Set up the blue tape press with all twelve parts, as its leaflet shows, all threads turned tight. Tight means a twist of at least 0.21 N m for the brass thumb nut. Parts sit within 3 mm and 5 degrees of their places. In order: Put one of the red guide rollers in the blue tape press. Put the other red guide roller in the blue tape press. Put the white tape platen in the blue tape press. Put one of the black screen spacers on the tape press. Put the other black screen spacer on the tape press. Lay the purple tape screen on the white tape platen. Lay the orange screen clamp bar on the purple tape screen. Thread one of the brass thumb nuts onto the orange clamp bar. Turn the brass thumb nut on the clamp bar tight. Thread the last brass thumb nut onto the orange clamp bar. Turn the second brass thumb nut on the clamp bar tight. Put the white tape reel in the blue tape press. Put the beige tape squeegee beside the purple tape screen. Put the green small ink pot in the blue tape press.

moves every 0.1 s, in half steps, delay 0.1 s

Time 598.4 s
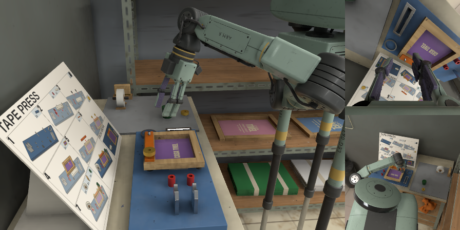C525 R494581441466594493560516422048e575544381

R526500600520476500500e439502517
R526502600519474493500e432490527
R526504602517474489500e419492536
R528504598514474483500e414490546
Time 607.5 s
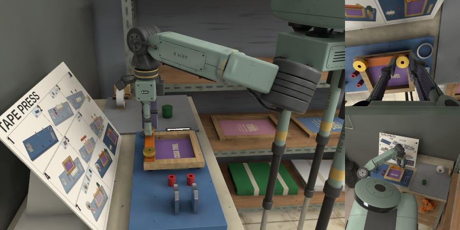C525 R482593431500600501510499599029e558547385

R500500500499598501500
R500500500500602500500
R500500500500602500500e500502500
R500500500501602501500
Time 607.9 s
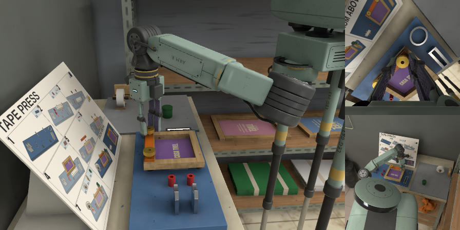C525 R482593431501600500575499566029e556553384

R501500501501602501500e506492500
R501500501501600501500
R501500501499602501500e499504499
R501500501500600503500e506492500
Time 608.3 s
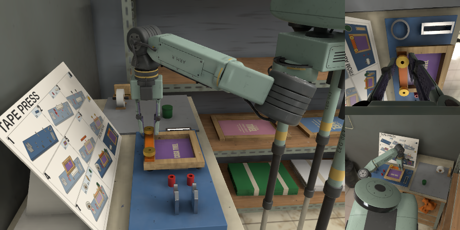C525 R482593431500600500600500495029e556553384

R501500501501602501500
R501500501500602500500e500502500
R501500501500600500500e503496500
R501500501500602500500
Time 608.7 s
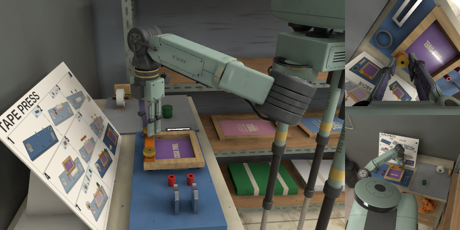C525 R482593431500600500568500427029e556553384

R501500501500600500500e500498500
R501500501500600500500e503494500
R501500501500600500500
R501500501500594500500
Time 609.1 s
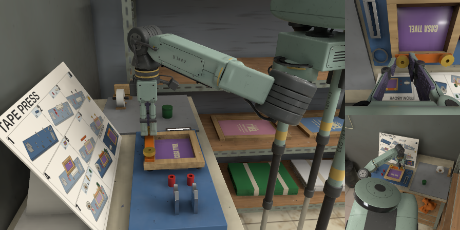C525 R482593431500600500498500400029e556553384

R501500501500558500500
R501500501500520500500
hold
hold
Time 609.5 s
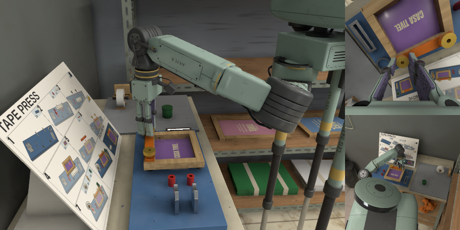C525 R482593431500600500463500407029e555556383

R501500501500500500511
hold
hold
hold
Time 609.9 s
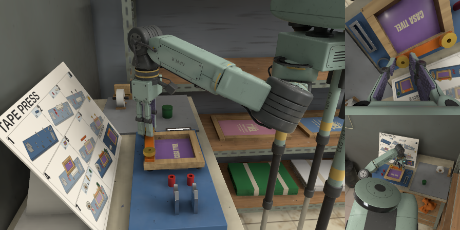C525 R482593431500600500463500407036e555556383

R499502499500492500500
R500500500501454499500
R500500500501412499500
R500500500500394500500e514464506
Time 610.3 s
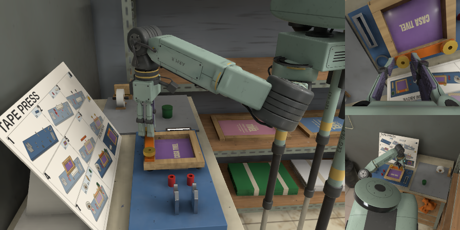C525 R482594431500600501486501401040e555556383

R500500500500392500500
R500498497500394500500
R499498499500394500500
R500500500500390500500
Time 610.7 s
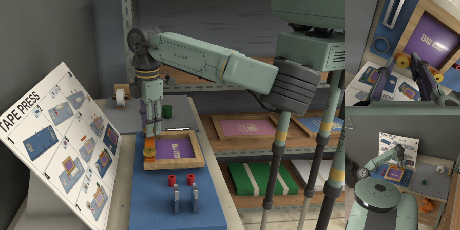C525 R482594431500600500563500423040e558548385

R501500501500392500500e504492502
R500500500500394500500e500500500
R500502500501394499500e499504499
R500500500501394499500
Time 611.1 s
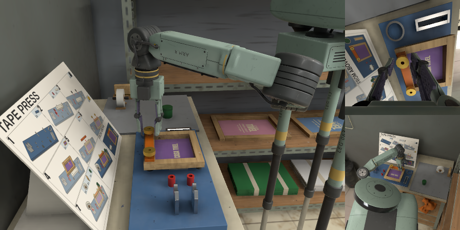C525 R482594431500600500600500495040e559544386

R500500500500394500500e500502500
R501498499500392500500e501502499
R500500500500390500500e499504499
R500500500500390500500e500498500
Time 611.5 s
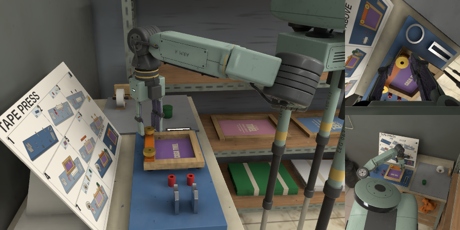C525 R482593431500600501572500569040e560544386

R500500500500394500500e497508497
R500500500500392500500
R500502500500392500500e500496503
R500500500499392499500e499500501
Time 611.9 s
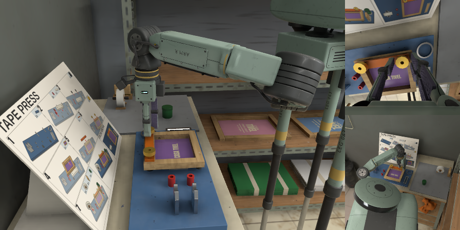C525 R482594431500600500498500600040e560544386

R500500500501392499500e496508498
R500500500500392500500e499504499
R500500500500392500500e500500500
R500500500500390500500e500498500
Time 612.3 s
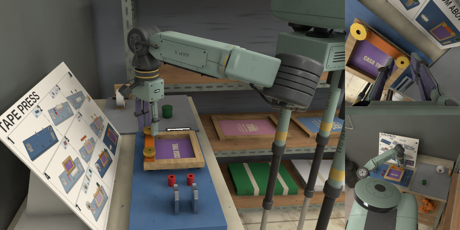C525 R482594431500600500425500566040e559544386

R500500500500392500500e500494503
R500500500500392500500e500500500
R500500500501392499500
R500500500501394499500e503490503
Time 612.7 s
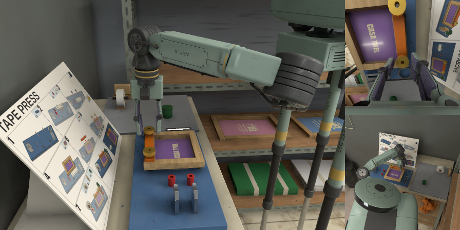C525 R482594431500600500400500490040e560544386

R500498500500400500500e500500500
R500500500500438500500
R500500500500480500500
hold
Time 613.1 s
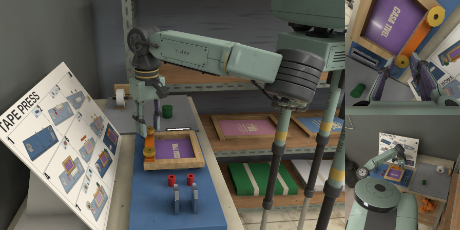C525 R482594431500600500423500437040e560542386

R500500500500500500480
hold
hold
hold
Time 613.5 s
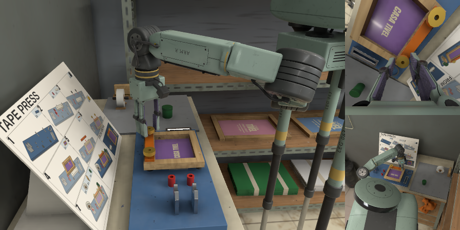C525 R482594431500600500423500436034e560542386

hold
hold
R500500500500508500500
R500500500500546500500
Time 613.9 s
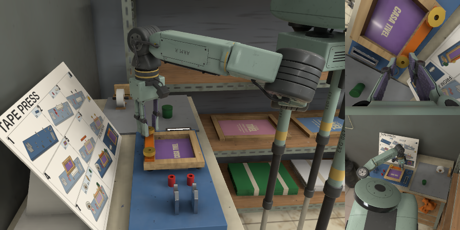C525 R482594431500600500422500437030e560542386

R500500500500586500500
R500500500500606500500e486542488
R500500500500608500500
R500500500501608501500
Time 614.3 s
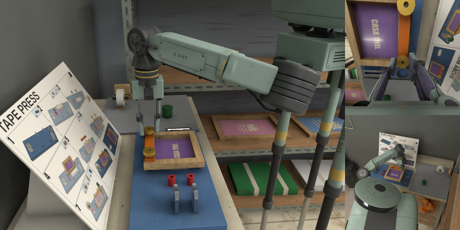C525 R482594431500600500400500496030e558548385

R500500500501608501500
R499500501500608500500e499504499
R499500501500608500500
R499500501501608501500e504492502
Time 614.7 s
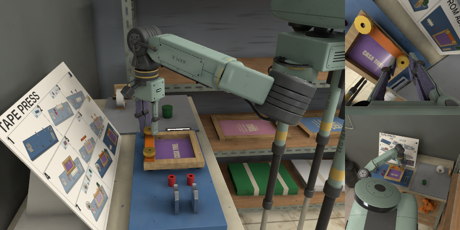C525 R482594431500600500429500570029e556553384

R499500501501610501500
R500500503501610501500e499508499
R500500503501608501500e503496500
R500500503501608501500
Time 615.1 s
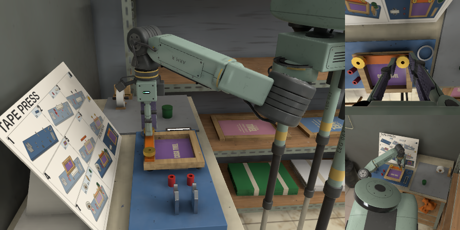C525 R482594431500600500504500600029e556553384

R500500503501610501500e503496500
R500500503500610500500
R501500501500606500500e499498501
R501500501500606500500e503494500
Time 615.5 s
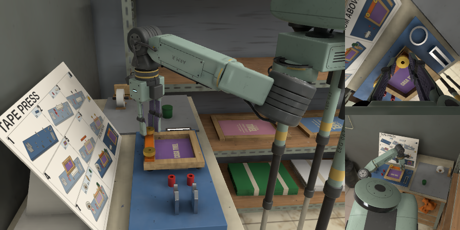C525 R482594431500600500576500565029e556553384

R501500501500608500500
R501500501500610500500e500500500
R501500501500608500500e503496500
R501500501500608500500e503496500
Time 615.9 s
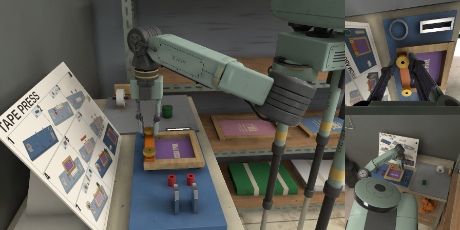C525 R482594431500600500599500488029e556553384

R501500501500608500500e503496500
R501500501500610500500e500502500
R501500501500610500500e503496500
R500500500500610500500
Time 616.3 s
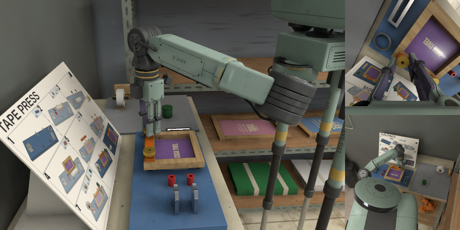C525 R482594431500600500558500419029e556553384

R500500500500608500500
R500500500500610500500e500502500
R500500500500598500500e504490502
R500500500500562500500
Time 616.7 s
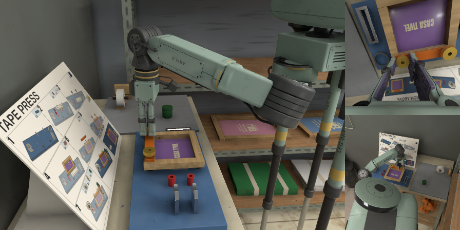C525 R482594431500600500480500402029e556554384

R500500500500522500500
hold
hold
R500500500500500500510
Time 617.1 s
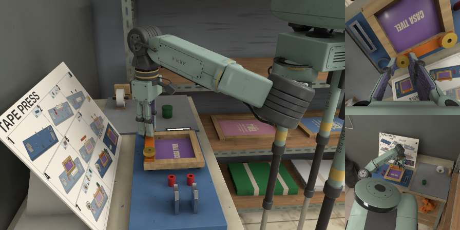C525 R482594431500600500463500407029e556554384

hold
hold
hold
R500500500500492500500
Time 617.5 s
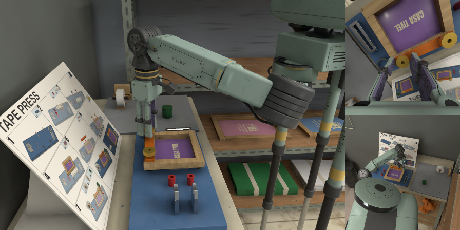C525 R482594431500600500463500407040e556554384

R500500500500454500500
R500500500500412500500
R500500500500396500500
R500500500500392500500e515462507
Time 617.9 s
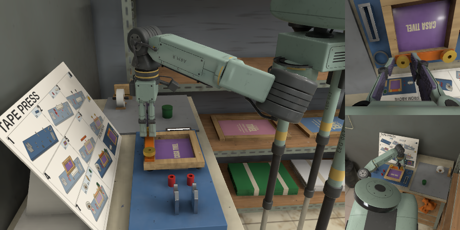C525 R482594431500600500506500400040e557552384

R500500500500392500500
R500500500500392500500
R500500500500392500500e504492502
R500500500500390500500e501502499
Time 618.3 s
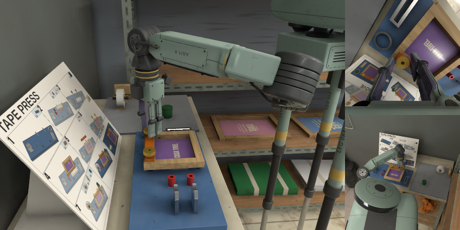C525 R482594431500600500578500437040e559544386

R500500500501390501500e500508497
R500498500500392500500e501502499
R500500500501394499500e499504499
R500500500501392499500
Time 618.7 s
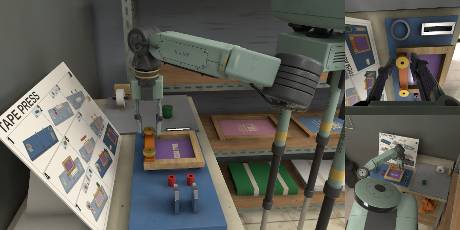C525 R482594431500600500599500515040e559544386

R500500500500392500500e501500499
R500500500500394500500e501502499
R500502500500390500500e497508497
R501500499499390499500e500498500
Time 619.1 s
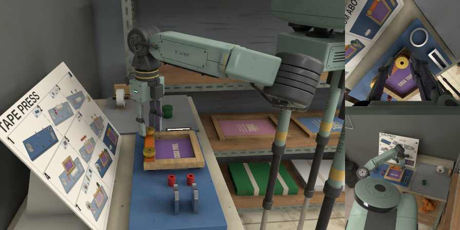C525 R482594431500600501557499582040e560544386

R500498500500392500500e499504499
R500500500500392500500e500500500
R500502500500392500500e499506499
R500500500500390500500e501496501
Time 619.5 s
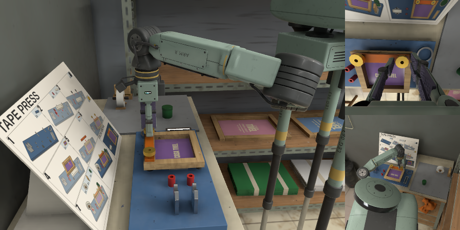C525 R482594431500600500477500597040e559544386

R500500500500392500500e501496501
R500498500500390500500e499498501
R500500500501392499500e499504499
R500500500501392499500e500500500
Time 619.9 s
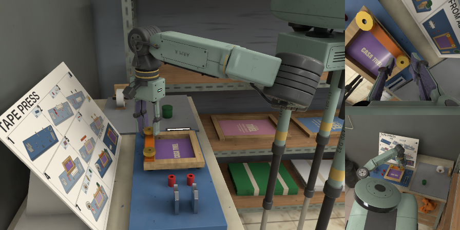C525 R482594431500600500413500549040e560544386

R500500500500392500500e499504499
R500500500500392500500e500500500
R500500500500390500500
R500500500499400499500e508470511
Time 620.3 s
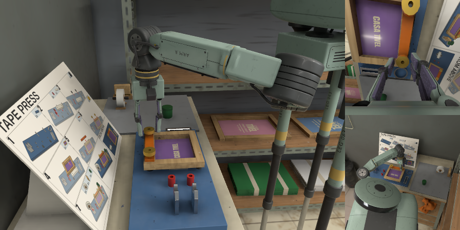C525 R482594431500600500405500469040e560544386

R500500500500436500500
R500500500
hold
R500500500500500500480
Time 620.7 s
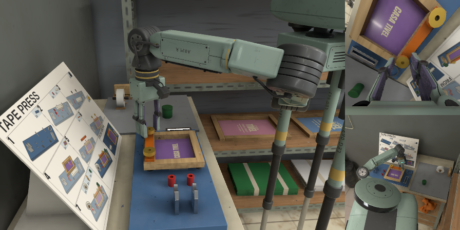C525 R482594431500600500423500436040e561540387

R500500500
hold
hold
hold
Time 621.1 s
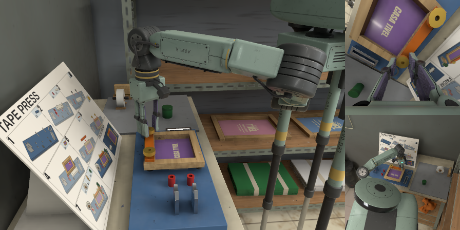C525 R482594431500600500424500435030e561540387

hold
R500500500500508500500
R500500500500546500500
R500500500500586500500
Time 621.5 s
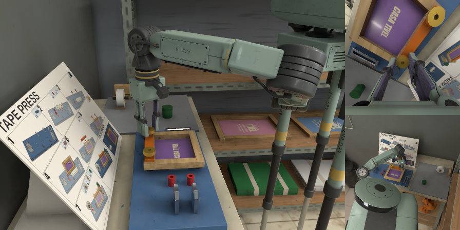C525 R482594431500600500419500441029e561540387

R500500500500606500500
R500500500500610500500
R499500501500606500500e485540490
R499500501500606500500
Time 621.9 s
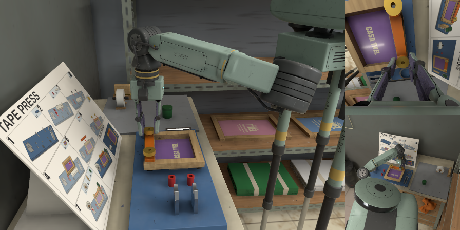C525 R482594431500600500401500516029e559547385

R499500501500610500500
R499500501501608501500e497506500
R499500501501608501500
R500500503500608500500e500500500
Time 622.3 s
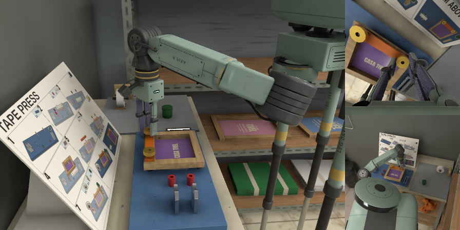C525 R482594431500600500445500583029e556553384

R500500503500608500500e501494501
R500500503501606501500e500502500
R500500503500608500500e503496500
R500500503500608500500
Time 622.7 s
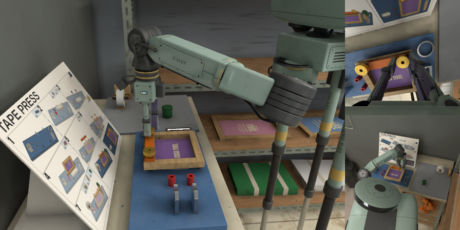C525 R482594431500600500523500597029e556553384

R500500503500610500500e503494500
R500500503500608500500e503494500
R500500503500608500500e499506499
R501500501500610500500e501496501
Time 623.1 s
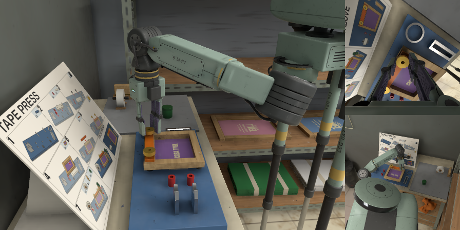C525 R482594431500600500587500549029e556553384

R501500501501610499500
R501500501500610500500e503496500
R501500501500608500500e503496500
R501500501500608500500e503496500
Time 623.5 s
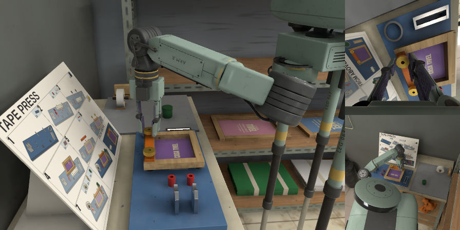C525 R482594431500600500595500468029e556553384

R501500501500608500500e503496500
R501500501500608500500
R501500501500608500500e500500500
R501500501500608500500e499498501
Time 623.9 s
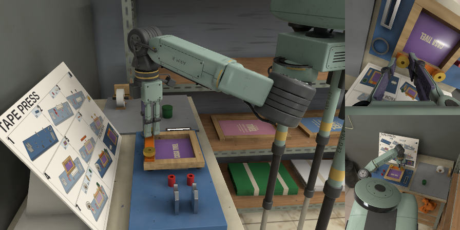C525 R482594431500600500540500408029e556554384

R501500501500606500500
R501500501500602500500
R501500501500562500500
R500500500500524500500
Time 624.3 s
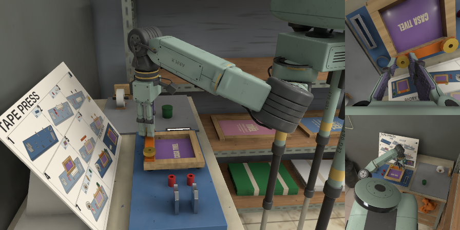C525 R482594431500600500467500406029e555556383

hold
hold
R500500500500500500510
hold
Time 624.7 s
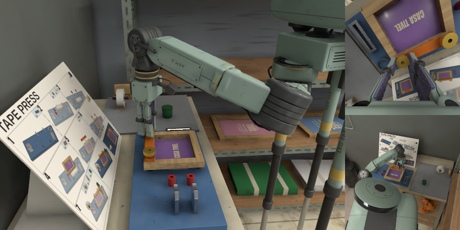C525 R482594431500600500463500407029e555557383

hold
hold
R500500500500492500500
R500500500500454500500
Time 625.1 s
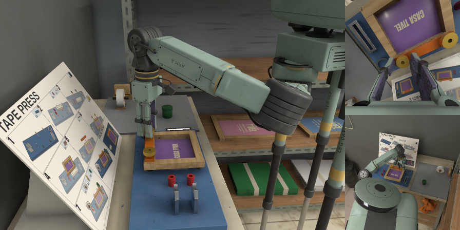C525 R482594431500600500463500407040e555557383

R500500500500412500500
R500500500500394500500e515462505
R500500500500392500500
R500498500501392499500
